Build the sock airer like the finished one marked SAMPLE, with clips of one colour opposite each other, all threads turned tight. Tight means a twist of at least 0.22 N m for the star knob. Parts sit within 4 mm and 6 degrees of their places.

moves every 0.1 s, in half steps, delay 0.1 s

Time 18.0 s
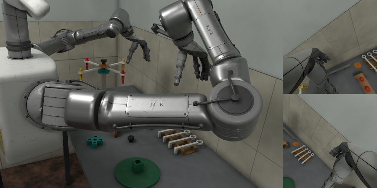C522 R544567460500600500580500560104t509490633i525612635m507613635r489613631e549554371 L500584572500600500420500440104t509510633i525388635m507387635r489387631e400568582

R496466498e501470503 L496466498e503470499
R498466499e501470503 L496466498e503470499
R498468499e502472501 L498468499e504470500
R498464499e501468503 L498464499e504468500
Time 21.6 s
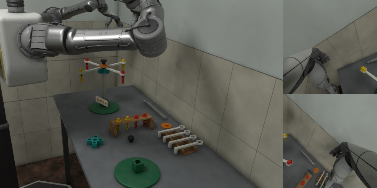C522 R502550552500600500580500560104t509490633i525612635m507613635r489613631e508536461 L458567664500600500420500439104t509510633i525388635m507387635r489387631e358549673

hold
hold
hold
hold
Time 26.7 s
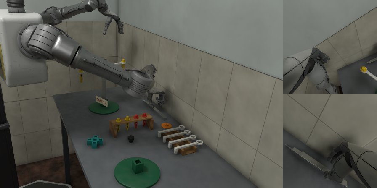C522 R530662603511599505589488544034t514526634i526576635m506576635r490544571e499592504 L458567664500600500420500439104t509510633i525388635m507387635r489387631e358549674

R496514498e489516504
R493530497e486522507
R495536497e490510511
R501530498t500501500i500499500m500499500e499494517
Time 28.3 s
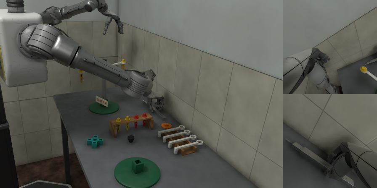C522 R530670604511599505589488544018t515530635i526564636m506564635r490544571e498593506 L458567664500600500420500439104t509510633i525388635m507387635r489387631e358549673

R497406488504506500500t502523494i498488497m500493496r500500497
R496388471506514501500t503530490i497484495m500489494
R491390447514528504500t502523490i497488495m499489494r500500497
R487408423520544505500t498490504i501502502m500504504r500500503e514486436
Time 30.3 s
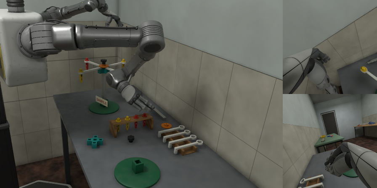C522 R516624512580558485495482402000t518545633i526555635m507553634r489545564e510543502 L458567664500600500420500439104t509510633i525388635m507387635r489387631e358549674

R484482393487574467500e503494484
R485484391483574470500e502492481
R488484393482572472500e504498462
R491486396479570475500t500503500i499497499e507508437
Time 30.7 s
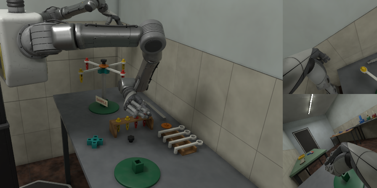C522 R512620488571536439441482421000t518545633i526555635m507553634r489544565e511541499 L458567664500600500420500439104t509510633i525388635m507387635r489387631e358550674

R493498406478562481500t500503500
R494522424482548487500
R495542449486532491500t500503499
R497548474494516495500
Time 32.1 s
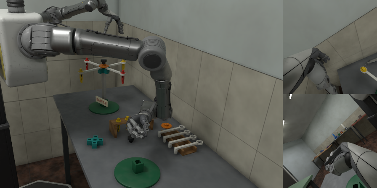C522 R509628463533512406407485465000t518546634i526555635m507554635r489544565e512554486 L458567664500600500420500439104t509510633i525388635m507387635r489387631e358549674

R497498501
hold
hold
R499500515505488503500
R499502535511476505500t499499500i499501500m500503500r500500501
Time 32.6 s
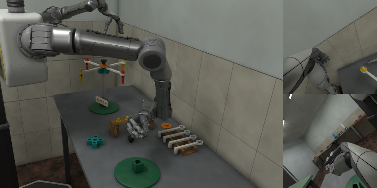C522 R508628464533512406407485465000t518546634i526555635m507554635r489544565e512554486 L458567664500600500420500439104t509510633i525388635m507387635r489387631e358549674

R500504557516462508500t498490501i500510501m500512501r500499504
R501506573519452511500t497482500i500517500m501518501r500499506
R505508588521440516500t497483500i500516500m500518500
R506510596523434522500i499512500m500511500
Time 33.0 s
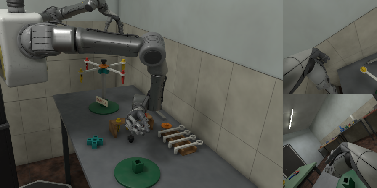C522 R510630476556524420421485440012t516536634i526565636m507565635r489543569e511551495 L458567664500600500420500439104t509510633i525388635m507387635r489387631e358549674

R507510598521432525500t499495500
R510510597518430528500
R511510598514430531500e482466562
R514510597510430531500e480462557
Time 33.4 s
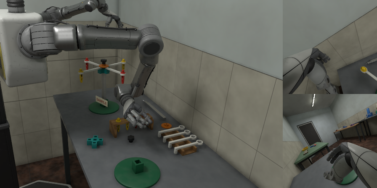C522 R513633499580547462465486408034t514525634i525576636m507576635r489543571e509546511 L458567664500600500420500439104t509510633i525388635m507387635r489387631e358549674

R516510598504430533500e481460546
R518510599500430533500e484456534
R520510600497430534500e496462503
R520512600493430534500e507474475
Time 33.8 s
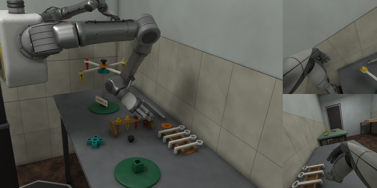C522 R517637523574567506519487403035t514525634i525576636m507576635r489543571e505537521 L458567664500600500420500439104t509510633i525388635m507387635r489387631e358549674

R521512601488430530500e507480470
R525512602485430528500e500470487
R523512606481430526500e502474486
R522510608479430526500e501480489
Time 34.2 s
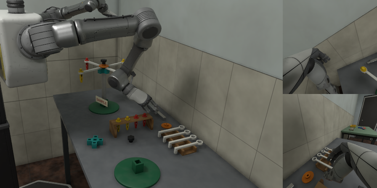C522 R521641547545584531568490427035t514525634i525576636m507576635r489543571e505531517 L458567664500600500420500439104t509510633i525388635m507387635r489387631e358550673

R525512607475430521500
R524512609473428516500e493494514
R523510610472430513500e494510522
R523512610471432511500e489514532
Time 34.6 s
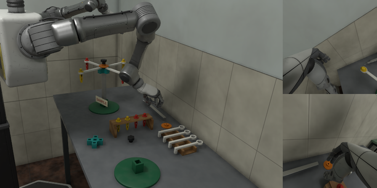C522 R524645572514595529596493474035t514525634i525576636m507576635r489543571e504527519 L458567664500600500420500439104t509510633i525388635m507387635r489387631e358549674

R522514609471432504500e488530539
R519520606471434500500e484544548
R516538585478448499500e481558555
R511554561486462498500e482570547
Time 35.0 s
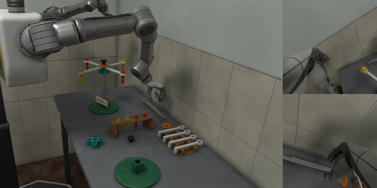C522 R528649595500600508596498526035t514525634i525576636m507576635r489543571e501532528 L458567664500600500420500439104t509510633i525388635m507387635r489387631e358549674

R507554532493478497500
R505546509
R502528496
R501510494
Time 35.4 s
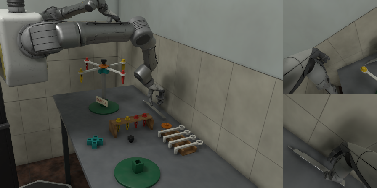C522 R529660604501600499590500544035t514525634i525576636m507576635r489543571e498544535 L458567664500600500420500439104t509510633i525388635m507387635r489387631e358549674

hold
hold
R501500498500500500500
hold
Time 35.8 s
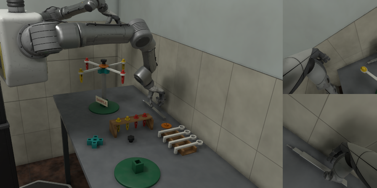C522 R529662604501600500590499544035t514525634i525576636m507576635r489543571e498545535 L458567664500600500420500439104t509510633i525388635m507387635r489387631e358549674

R499498497
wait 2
R498498495
R499496493
hold
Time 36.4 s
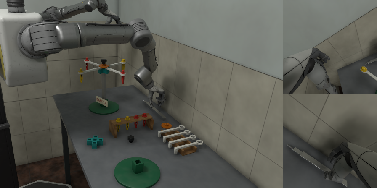C522 R529662604501600500590499544035t514525634i525576636m507576635r489543571e498545535 L458567664500600500420500439104t509510633i525388635m507387635r489387631e358549674

hold
hold
R497516496
R496532498e499546502
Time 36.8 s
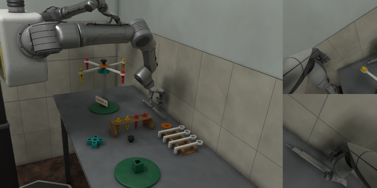C522 R530661603501600500590499544035t514525634i525576636m507576635r489543571e498545535 L458567664500600500420500439104t509510633i525388635m507387635r489387631e358549674

R496538498e502552490
R500532496t500502500i500496499m500498500
R500520496t501506500i500493499m500495500
R497510496
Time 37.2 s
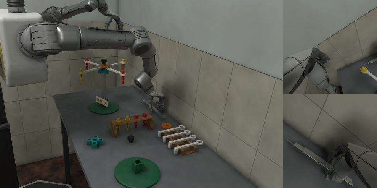C522 R530669603501600500590499544032t515526634i525574635m507575635r489543571e498553534 L458567664500600500420500439104t509510633i525388635m507387635r489387631e358549674

R499502497t501505500i500496500m500495500
Rt501504500i500496500m500495500
Rt501504500i500496500m500495500
Rt501504500i500496500m500495500
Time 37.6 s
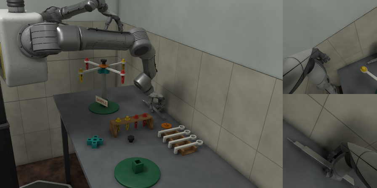C522 R529670603501600500590499544018t516533634i525567635m507567635r489543571e498554535 L458567664500600500420500439104t509510633i525388635m507387635r489387631e358549674

Rt500500499i500501500m500499500
Rt501511497i499496499m499495498r500500499
R499494497t502523492i499490496m499490495r500500497
R499470497t503531488i498486495m499486493
R498440495t503529488i498486495r500500497
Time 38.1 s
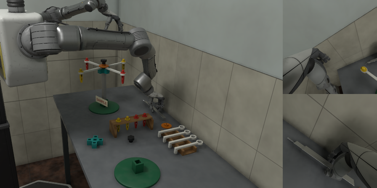C522 R529670603501600500590499544015t516535634i525566635m507566635r489544570e498554535 L458567664500600500420500439104t509510633i525388635m507387635r489387631e358549674

R495410487504506502500t503529489i498486495m499486494r500500497
R494390475507514503500t503528489r500500497
R491390449514528504500t503528488m499486493r500501497
R487404423518542504500t503528488r500501497
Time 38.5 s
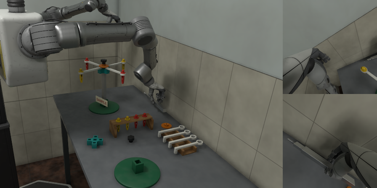C522 R529653601501600503592498539014t516536634i526566635m507566635r489544566e501539529 L458567664500600500420500439104t509510633i525388635m507387635r489387631e358549674

R486432398525556503500t503528488r500501497
R482458383530566501500t502528488r500501497
R478476377533570496500t502528489i497485495
R478480377531572490500t502528489r500501498
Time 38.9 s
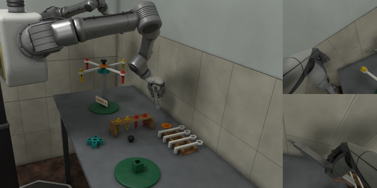C522 R526637582504598521600496501014t516536634i526566635m507566635r489545562e506526512 L458567664500600500420500439104t509510633i525388635m507387635r489387631e358549674

R475482378530572488500t502528488r500501499e512514455
R474482382527572484500t502528488e509520471
R474482382525572479500t502528488
R475482384523572475500t502528488
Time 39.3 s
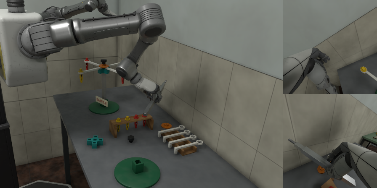C522 R522632557528589536586493449014t516536634i525566635m507566635r489546560e509528500 L458567664500600500420500439104t509510633i525388635m507387635r489387631e358549674

R474484386517572473500t502528488
R476484387514572469500t502528489e503542508
R475484389511572468500t502528489e496516538
R476482391507574466500t502528489e491502551
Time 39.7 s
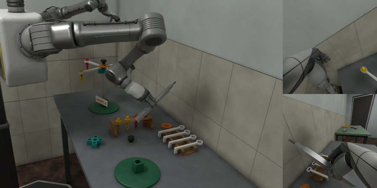C522 R518628532561575525547491412014t516536634i525566635m507566635r489546560e510535498 L458567664500600500420500439104t509510633i525388635m507387635r489387631e358549674

R477480394501574465500t502528489e494506537
R479482393496572465500t501528488e496510522
R482482392492574465500t501528488e501512503
R484482393489574466500t501528489m499486494e507522470
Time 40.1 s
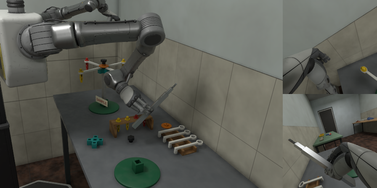C522 R514623507582556488493488401014t516536634i524566635m507566635r489546560e509536505 L458567664500600500420500439104t509510633i525388635m507387635r489387631e358550674

R484484393484574468500t501528489e511530448
R486484392480572471500t501528489
R489486396479570475500t501528488i499485494
R490494403479564479500t501528488
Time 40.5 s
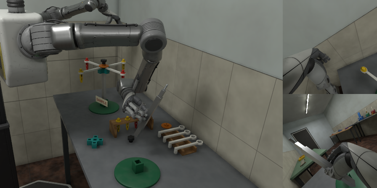C522 R511618480569530434435487425014t516536634i525566635m507566635r489546560e512542490 L458567664500600500420500439104t509510633i525388635m507387635r489387631e358549674

R494516424480550486500t501528488
R495540445485534491500t501528489
R496548471492518494500t501528489
R496542489t501528489
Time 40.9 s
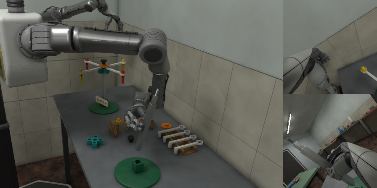C522 R509622465547515413414486452014t516535634i526566635m507566635r489546560e512548483 L458567663500600500420500439104t509510633i525388635m507387635r489387631e358549674

R496524498t501528489
R497508501502500501500t501528489
Rt501528489
Rt501528489
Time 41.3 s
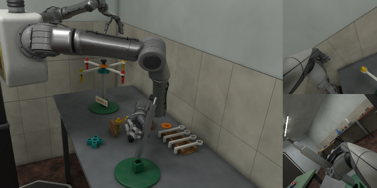C522 R508628464544514411412486454014t516535634i526565635m507566635r489546560e512554484 L458567664500600500420500439104t509510633i525388635m507387635r489387631e358549674

R498498499t501528489
Rt500528489
Rt500528489
Rt500528489
Rt500528489
R497498501t500528489
Rt500528489
Rt500528489
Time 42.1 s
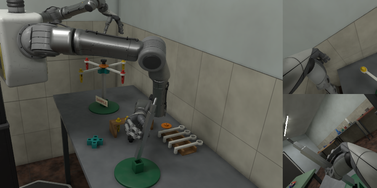C522 R508628464544514411412486454014t516535634i526565635m507566635r489546560e512554484 L458567664500600500420500439104t509510633i525388635m507387635r489387631e358549674

Rt500528489
Rt500528489
R496506500498502499500t500528489
R496516500496504498500t500528489
R498520499495502497500t500528489
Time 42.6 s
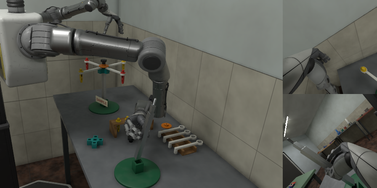C522 R508629464543513411412486455014t516535634i526565635m507566635r489546560e512555484 L458567664500600500420500439104t509510633i525388635m507387635r489387631e358549674

R498516499t500528489
R500510500500500500500t500528489
R504502497t500528489
R504500495501500498500t500528489
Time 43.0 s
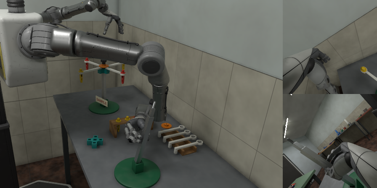C522 R508633464542511410411486456014t516535634i526565635m507566635r489546560e511559486 L458567664500600500420500439104t509510633i525388635m507387635r489387631e358549674

R504500497t500528489
R496502500499500493500t500528489
R485504504496500485500t500528489
R477508507492500479500t500528489
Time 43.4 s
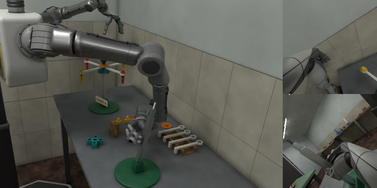C522 R508633464543509410411489457014t516535634i526565635m507566635r489546560e511560486 L458567664500600500420500439104t509510633i525388635m507387635r489387631e358549674

R472514509491500476500t500528489
R475514506493500481500t500528489
R486506502498500490500t500528489
Rt500528489
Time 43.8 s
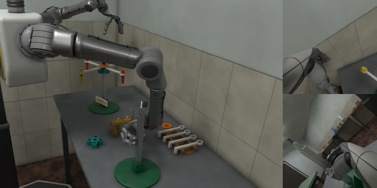C522 R504636465543498410410500457014t516535634i526565635m507566635r489546560e510565488 L458567664500600500420500439104t509510633i525388635m507387635r489387631e358549674

R498498499t500528489
Rt500528489
Rt500528489
Rt500528489
R498506499t500528489
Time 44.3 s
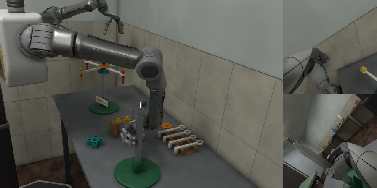C522 R504636465543498410410500457014t516535634i526565635m507566635r489546560e510565488 L458567664500600500420500439104t509510633i525388635m507387635r489387631e358549674

R498520499502500501500t499528489
R498528499t499528489
R498530499t499528489
R498526499t499515495i498493497m500493497
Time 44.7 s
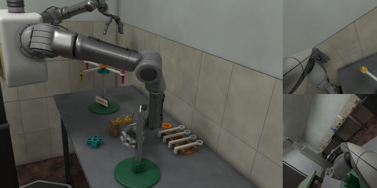C522 R504640465543498410410500457014t516535634i526565635m507566635r489546560e510568489 L458567664500600500420500439104t509510633i525388635m507387635r489387631e358549674

R498514499t500501500i500500501m500499500
R498504499t500499500i500501500m500501500
hold
Rt500500499i500501499m500501499
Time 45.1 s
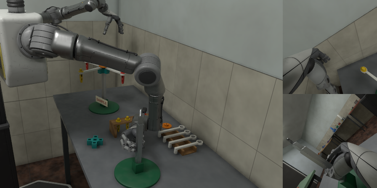C522 R504644465543498410410500457018t516533634i526567635m507567635r489546560e509571490 L458567664500600500420500439104t509510633i525388635m507387635r489387631e358549674

Rt500500499
Rt499496500i500505500m500505500
Rt499491500i500508500m500508500r500498505
Rm500508500r500499506
Rt499496500r500499507
